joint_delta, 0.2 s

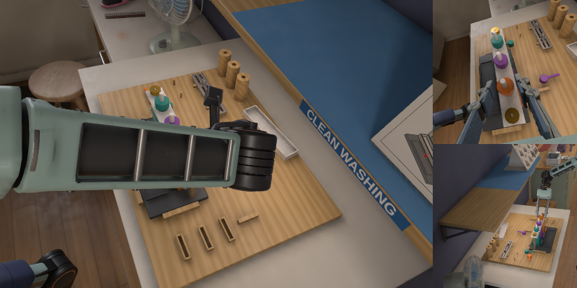R joints 59 30 34 97 -150 -69 67, 511 -91 171, 23 67 -70, 95 -32 0, 42. Torso joints 308. Base. Camera 250 -398 671, 48 41 -78, 72 -69 8

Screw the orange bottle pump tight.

R445455484496420525585500
